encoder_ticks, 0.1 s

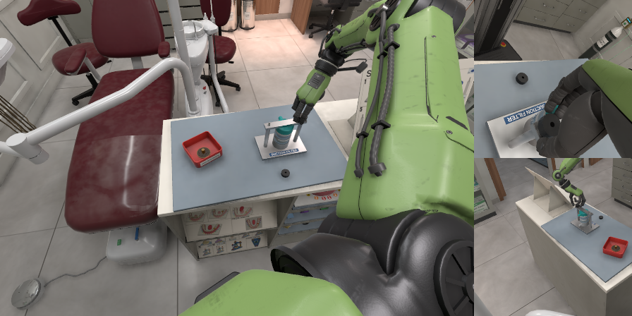R joints -64 128 53 85 27, 439 -490 152, 8 2 -100, -32 95 0, 33, tips 15 23 124, 24 71 126, 7 71 125, -10 41 66. Torso joints 678. Base. Camera 113 -38 623, 50 -30 -81, -52 -86 0
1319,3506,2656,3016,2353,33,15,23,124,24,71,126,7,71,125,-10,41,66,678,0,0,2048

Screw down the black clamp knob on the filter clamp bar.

1320,3508,2656,3017,2362,23,15,27,124,24,65,125,7,67,125,-10,40,65,678,0,0,2048
